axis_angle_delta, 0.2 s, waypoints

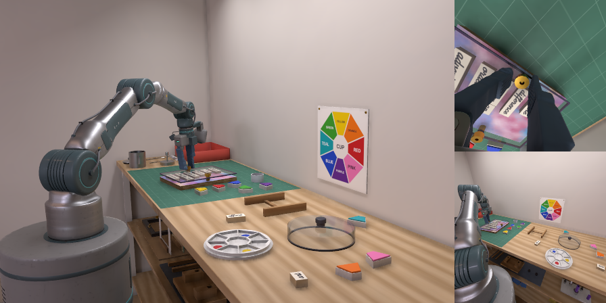R 590 497 51, 9 4 -100, 91 41 10, 33. Base. Camera -107 -1209 414, 45 88 -16, 88 -46 -3

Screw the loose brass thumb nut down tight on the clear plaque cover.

position: 0.0 -0.1 0.5
base: 0.0 0.0 0.0
